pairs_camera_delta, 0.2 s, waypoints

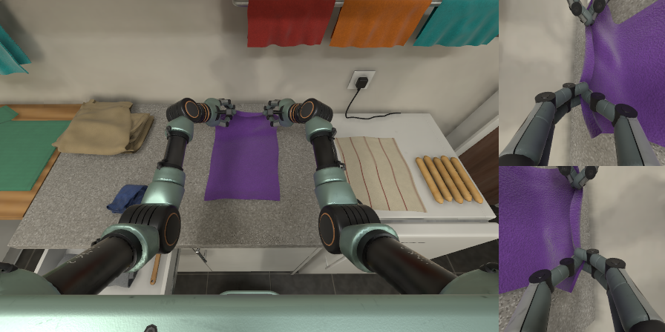R 69 -197 816, -49 -23 84, 0 -97 -26, 0, tips 0 -8 146, 12 -3 145, -12 4 147. L -67 -198 814, 49 -23 84, 0 96 26, 0, tips 0 8 144, 12 1 144, -12 -6 146. Base. Head 0 56. Camera 829, 0 -55 -83

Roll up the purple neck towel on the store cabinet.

R: position x=+1 y=-2 z=+7 rotation rx=+0.3 ry=+0.1 rz=+0.0 thumb thumb_x=+0 thumb_y=+17 thumb_z=-9 index index_x=+0 index_y=-9 index_z=-4 middle middle_x=+0 middle_y=-15 middle_z=-7 | L: position x=+0 y=-2 z=+8 rotation rx=+0.1 ry=-0.1 rz=-0.1 thumb thumb_x=+0 thumb_y=-11 thumb_z=-5 index index_x=+0 index_y=+5 index_z=-3 middle middle_x=+0 middle_y=+11 middle_z=-5
